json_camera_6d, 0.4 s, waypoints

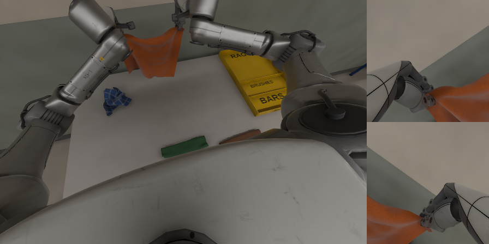R -20 -437 550, -17 4 98, -29 -96 -1, 0, tips 17 42 135, 26 53 135, 6 52 136, -11 47 60. L -268 -361 515, -11 3 99, 29 96 1, 0, tips 17 -40 135, 27 -52 135, 7 -52 135, -11 -47 60. Base. Camera 1461, 0 -43 -90
{"right": {"position": [-0.020, -0.437, 0.550], "rotation": [-0.941, 0.290, -0.175, -0.293, -0.956, -0.010], "gripper": 0.000, "thumb": [0.017, 0.042, 0.135], "index": [0.026, 0.053, 0.135], "middle": [0.006, 0.052, 0.136], "ring": [-0.011, 0.047, 0.060]}, "left": {"position": [-0.268, -0.361, 0.515], "rotation": [0.951, -0.291, 0.109, 0.292, 0.956, 0.006], "gripper": 0.000, "thumb": [0.017, -0.040, 0.135], "index": [0.027, -0.052, 0.135], "middle": [0.007, -0.052, 0.135], "ring": [-0.011, -0.047, 0.060]}, "base": [0.000, 0.000, 0.000]}

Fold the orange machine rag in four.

{"right": {"position": [-0.016, -0.425, 0.547], "rotation": [-0.941, 0.288, -0.177, -0.297, -0.955, 0.024], "gripper": 0.001, "thumb": [0.020, 0.063, 0.128], "index": [0.022, 0.043, 0.131], "middle": [0.005, 0.043, 0.130], "ring": [-0.011, 0.047, 0.060]}, "left": {"position": [-0.264, -0.345, 0.521], "rotation": [0.951, -0.291, 0.109, 0.292, 0.956, 0.006], "gripper": 0.000, "thumb": [0.019, -0.060, 0.127], "index": [0.023, -0.043, 0.131], "middle": [0.006, -0.043, 0.131], "ring": [-0.011, -0.047, 0.060]}, "base": [0.000, -0.001, -0.001]}
